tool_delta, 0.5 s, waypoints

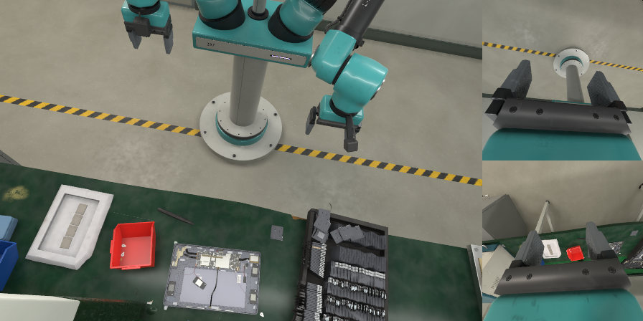R -178 539 597, 0 100 0, 99 0 -13, 71. L 282 623 413, 0 100 0, -99 0 16, 94. Camera 874, 7 89 45, 100 -8 0

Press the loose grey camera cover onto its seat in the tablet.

R439563544504486437489 L500500500
